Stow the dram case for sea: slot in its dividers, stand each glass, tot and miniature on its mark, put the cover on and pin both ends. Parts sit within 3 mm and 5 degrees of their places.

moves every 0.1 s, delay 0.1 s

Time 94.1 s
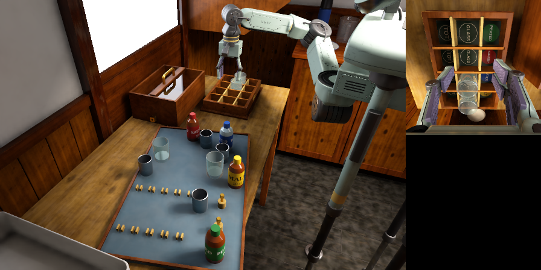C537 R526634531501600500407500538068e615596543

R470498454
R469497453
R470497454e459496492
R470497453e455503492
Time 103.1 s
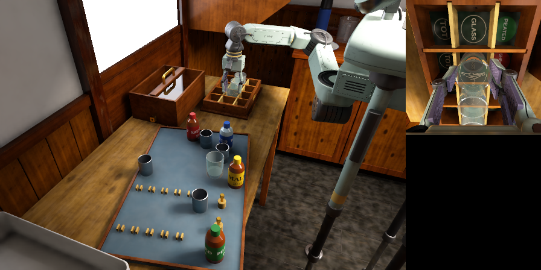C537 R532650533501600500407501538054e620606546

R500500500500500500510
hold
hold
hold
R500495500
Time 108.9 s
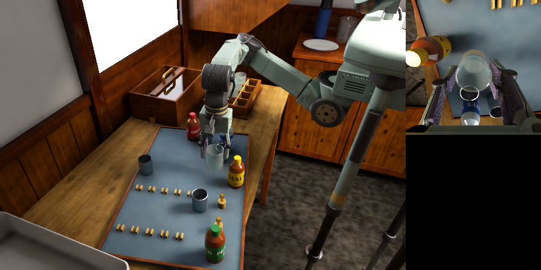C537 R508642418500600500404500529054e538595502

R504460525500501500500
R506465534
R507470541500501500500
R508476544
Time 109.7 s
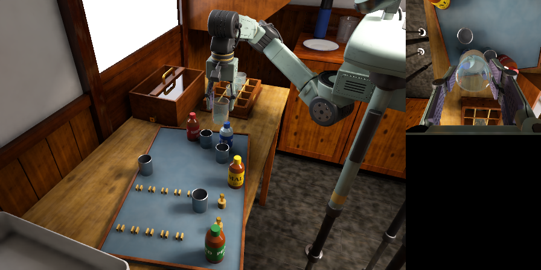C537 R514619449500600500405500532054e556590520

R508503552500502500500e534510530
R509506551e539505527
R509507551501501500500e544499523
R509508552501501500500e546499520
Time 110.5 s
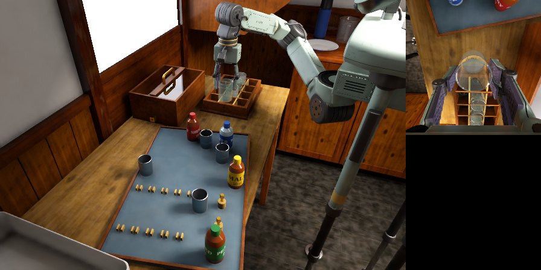C537 R522624496500600500407500535054e594596541

R508508549500502500500e535499505
R507512545e528505505
R507516538501501500500
R504521524
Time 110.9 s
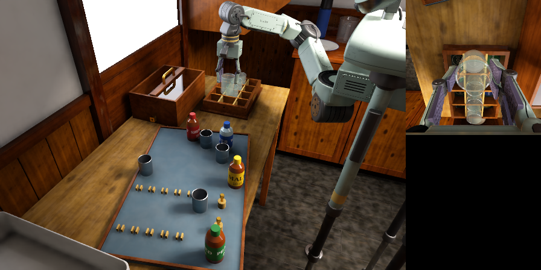C537 R525628513500600499407500537054e604597543

R502523512e510505502
R500519503e508497499
R500511500e506494498
R500505500e503497499
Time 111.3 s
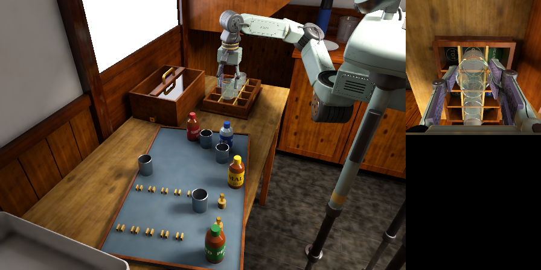C537 R526637518500600500407500537054e609599545

Re501498499
hold
hold
R500501499
R500503499
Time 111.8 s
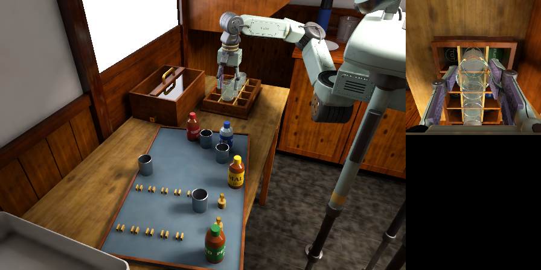C537 R526638518500600500407500537054e610599544

R501505500
R501506500500500499500
R500509500
R500512500
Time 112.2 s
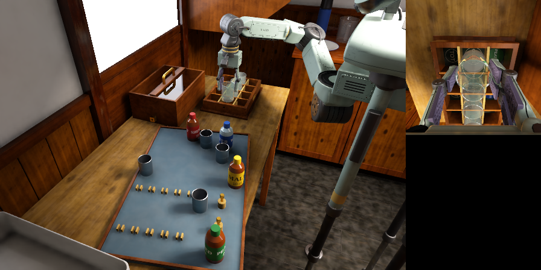C537 R526640518500600500407500537054e610599544

R500514500
R500515500
R500515500
R500512500
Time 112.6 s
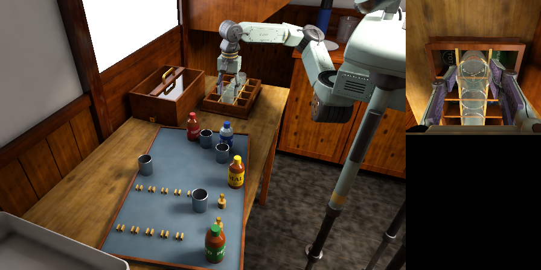C537 R526646518501600500407501537054e610602545

R500508500
R500505500
hold
hold
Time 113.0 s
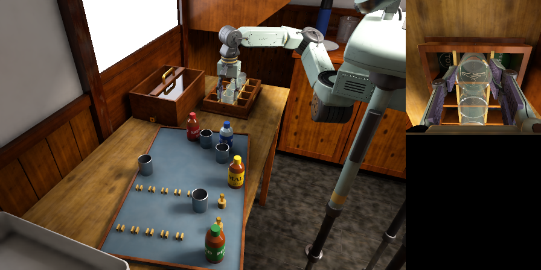C537 R526650518501600500407501537054e610604546

R500500500500500500510
hold
hold
hold
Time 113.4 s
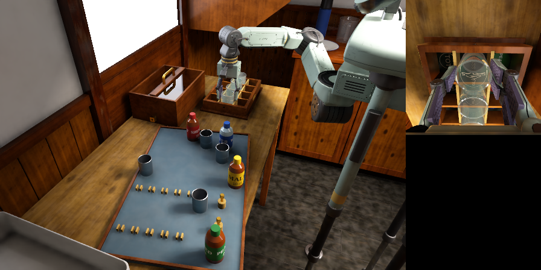C537 R526650518501600500407500537061e610604546

R500498500
R501489500
R500478499
R500468495500501500500
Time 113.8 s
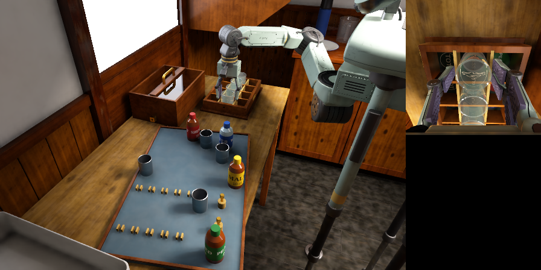C537 R526648518501600500407501537064e610603546

R498463488500502500490
R497470474500504500500
R495481461500507500500
R494491452500509500500
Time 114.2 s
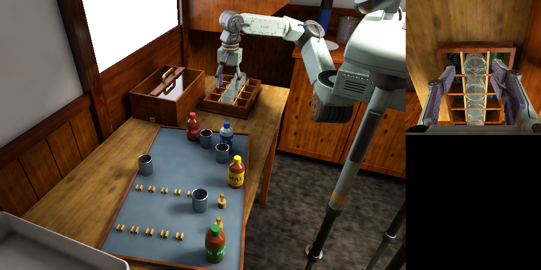C537 R525634512500600500409500541061e607595543

R493496447499509500500e473487491
R493498444499509500500e466493492
R492498445500510500500e461499493
R493498445500510500500e457501490
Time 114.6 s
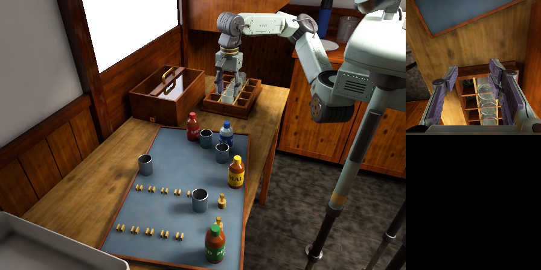C537 R523632490500600500415500552054e596589539

R493498446499510500500e455504488
R493498446499509500500e457499484
R493498446499509500500e456500480
R493499446500510501500e453504477
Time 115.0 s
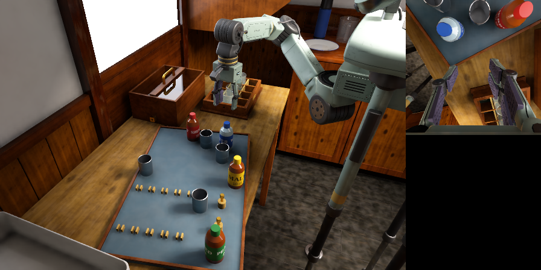C537 R519631467501600500423500564054e577589533

R493501448499509501500e456504474
R494505451499509500500e463500473
R494511457500508500500e465507475
R495521465500506500500e470512481
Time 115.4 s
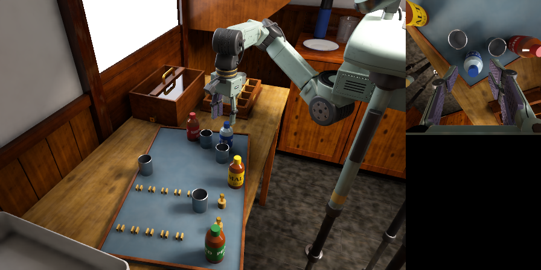C537 R517631444500600500433500574054e559589522

R497529475499504500500e480512488
R498527486499503501500
R499519494
R500509498
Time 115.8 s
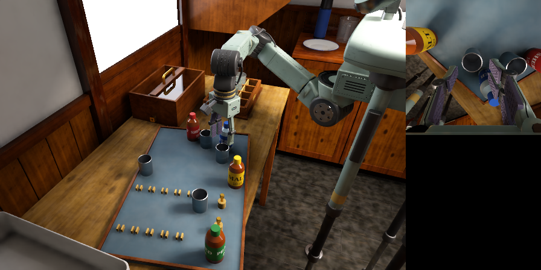C537 R515641433500600500438500579054e549594515

R500503500
hold
hold
R500503500
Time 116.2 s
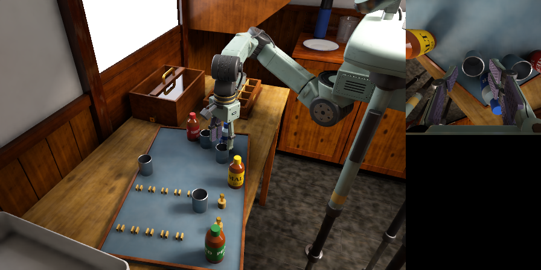C537 R515644432500600500438500579054e549594516

R500508500
R500512500
R500514500
R500512500
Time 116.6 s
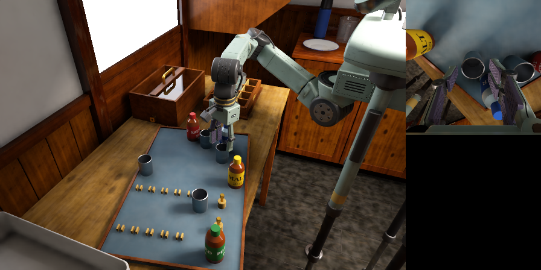C537 R515647432500600500438500579054e548596516

R500508500
R500504500
hold
hold
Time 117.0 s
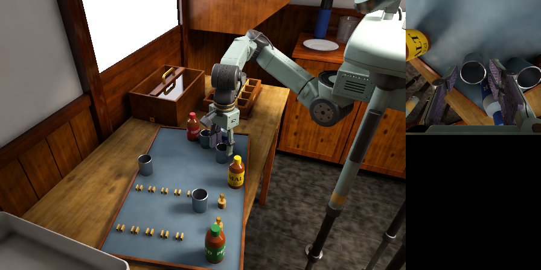C537 R515651432500600500438500579054e548597516

R501500500500500500484
hold
hold
hold
hold
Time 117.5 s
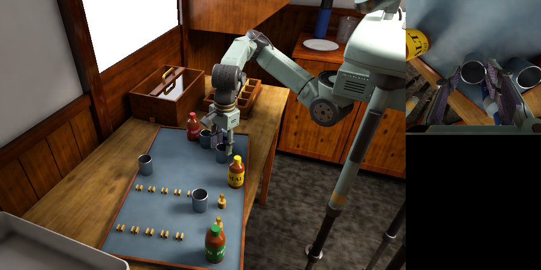C537 R515651432500600500438500579042e548597517

hold
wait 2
R500493500
R500483500
R500470502
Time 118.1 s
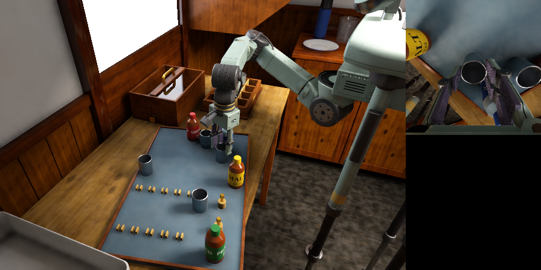C537 R515650432500600500438500579042e548597516

R500459505500501500500
R500451509500502500500
R500450513500503500500
R501457521500505499500
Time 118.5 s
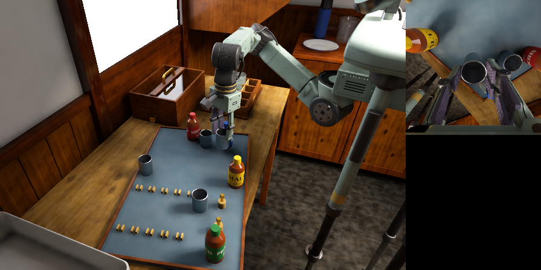C537 R515634434500600500439500580042e551590516

R502468528501506499500
R503481538501508500500
R505492545500510500500e526507526
R507499550500511500500
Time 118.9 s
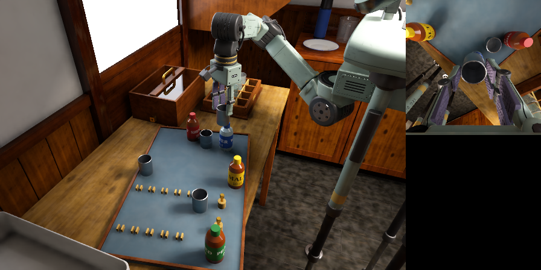C537 R516619446500600500447500585042e560586520

R507502552500512500500
R509504552501512499500
R510504553501512499500
R511504552501512500500
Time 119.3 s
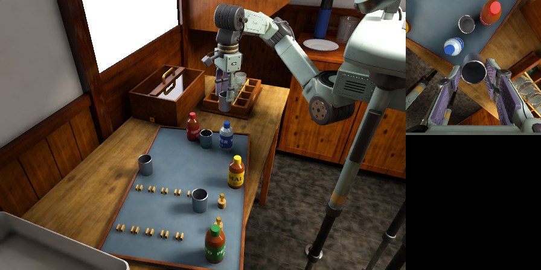C537 R519620468500600499462501592042e574591533

R513504552500512500500e544505518
R515504552500512500500e549499513
R516504551501512500500
R517504552501513500500
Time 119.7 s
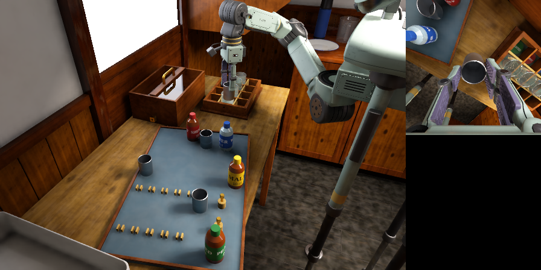C537 R525621490500600499479501598042e592594541

R517504550500512500500e544498503
R519504550500512499500e545496500
R521504549501512499500
R522504549501512500500e539501497
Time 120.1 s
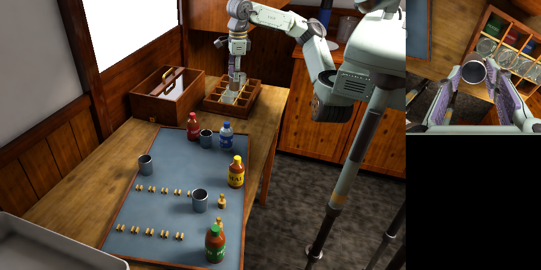C537 R533623512500600499497501600042e611595543

R523504549501512500500e540495493
R525503548501512500500e536498493
R526504546500512500500
R527505547500512500500
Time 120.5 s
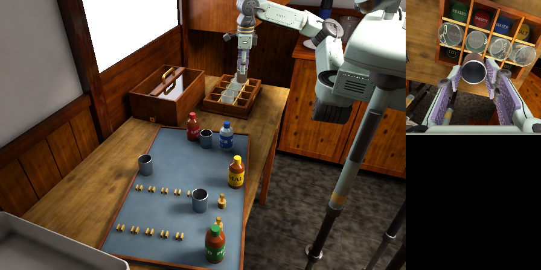C537 R543625533500600500515500599042e627595541

R527505545501512500500
R525508540501511499500e524496491
R522513535501509499500e521493490
R515519523501506500500e516501494
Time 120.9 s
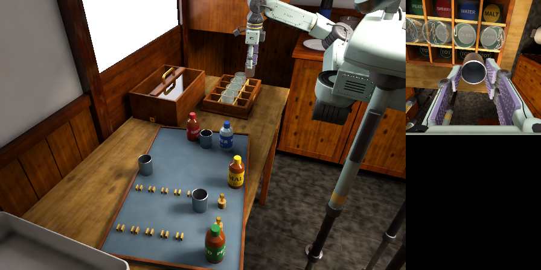C537 R554628552500600499532501595042e638597539

R507523511500503500500
R502519504500501500500
R500512501
R500506499
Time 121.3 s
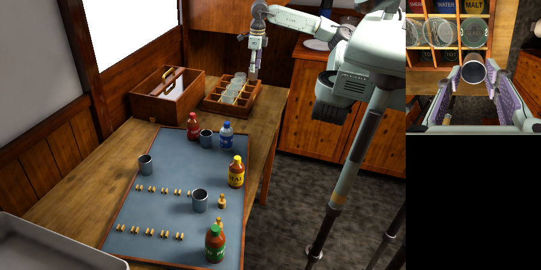C537 R558636558500600500537500593042e643599538

R500502499
hold
hold
R500501500
R500503500
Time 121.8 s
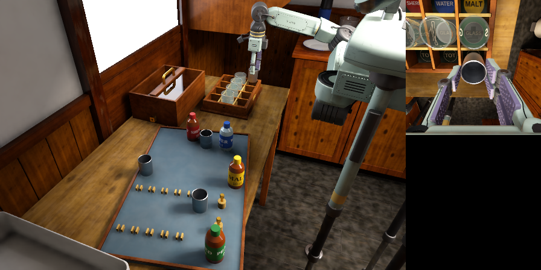C537 R558638558500600500537500593042e643600538

R500505500
R500507499
R500509500
R500512500
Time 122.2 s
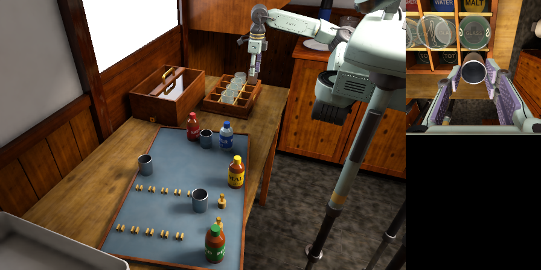C537 R558640558500600500537500593042e644601538

R500514500
R500516500
R500516500
R500513500
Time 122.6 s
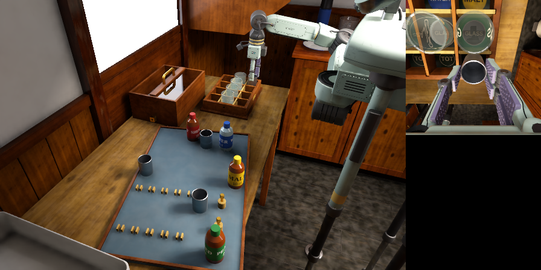C537 R558647558500600500537500593042e644604539

R500509500
R500505500
hold
hold
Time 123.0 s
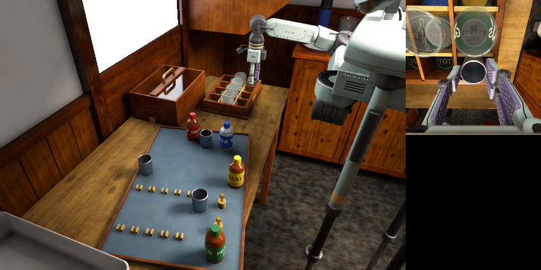C537 R558650558500600500537500593042e645606539

R500500500500500500510
R500500500500500500508
hold
hold
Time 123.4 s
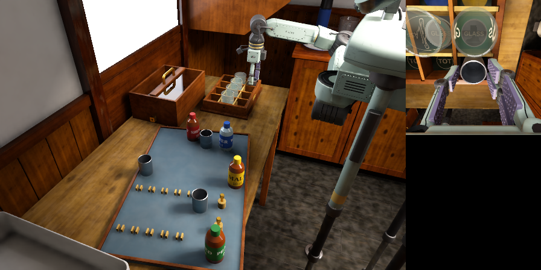C537 R558650558500600500537500593050e645606539

R500499500
R500491499
R499481498500500500505
R495473491
R491472482
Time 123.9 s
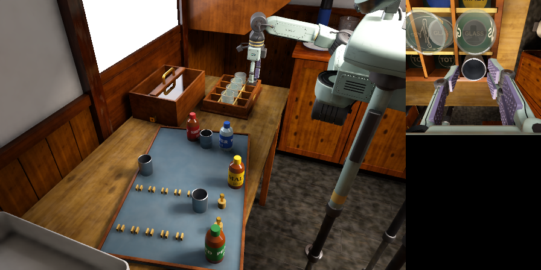C537 R558646558500600500538500593050e645604539

R485481470
R479490461
R477497457
R476500455
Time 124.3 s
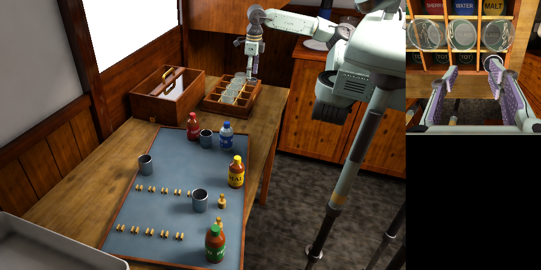C537 R552638546500600500537500593055e640598538

R476502454
R475502454
R476502454e468498507
R476502454e463505509
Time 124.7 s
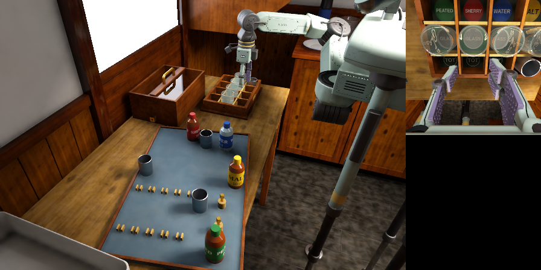C537 R542638527500600501537499593055e630592539

R475502454e461499505
R475502454e457500503
R476502453e454504503
R475503454e454500498
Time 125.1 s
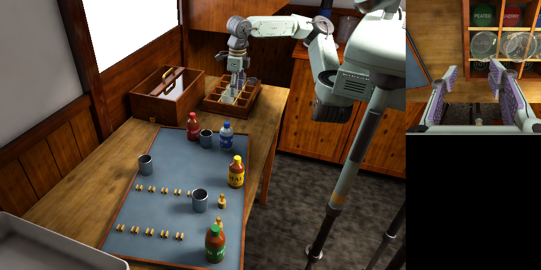C537 R530639504500600500538499593055e608593542

R475503455e452500495
R476503455e450505494
R476504453e450501489
R475504454e450503486
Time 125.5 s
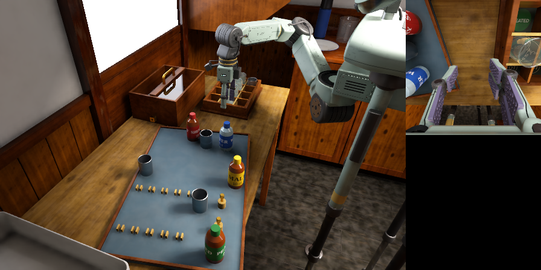C537 R520640487500600500537500593055e592593540

R475504454e449507484
R476505455e453504480
R477504456e459497476
R478503459e463497475
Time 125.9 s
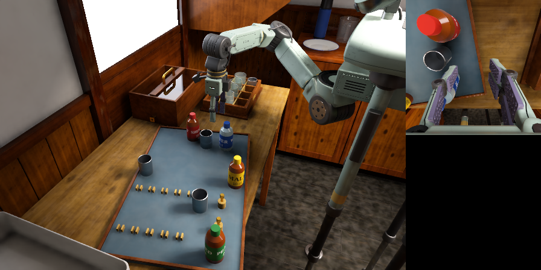C537 R510642467501600500537500593055e570594533

R483504467e468505480
R489504479e476514489
R494502490e487512496
hold
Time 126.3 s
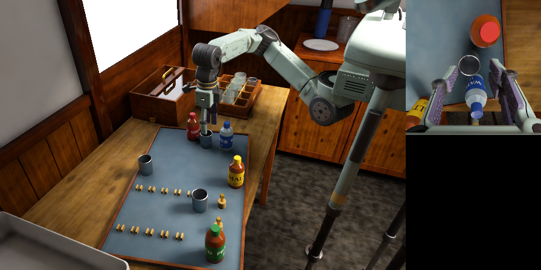C537 R502644453500600500538500593055e557596524

hold
hold
hold
R500504500
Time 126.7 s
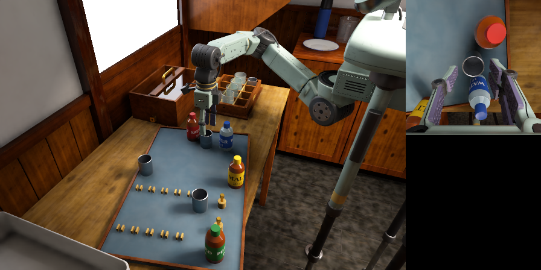C537 R502644453500600500537500593055e556597524

R500508500
R500512500
R501514500
R501512500
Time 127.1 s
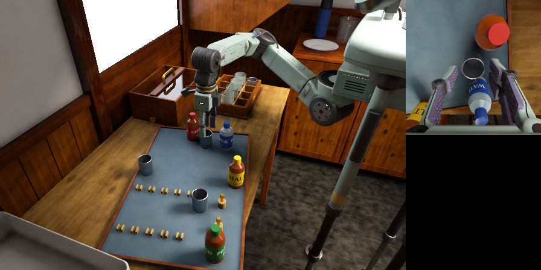C537 R502648453500600500537500593055e555599525

R500508500
hold
R500501500
R500500500500500500483
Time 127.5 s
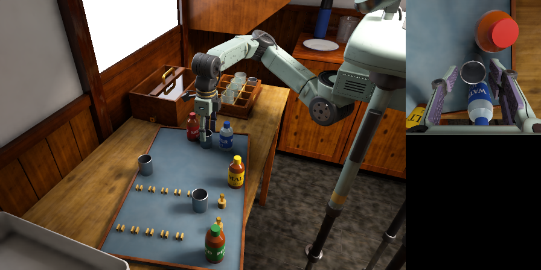C537 R502651453500600500537500593055e555600525

hold
hold
hold
hold
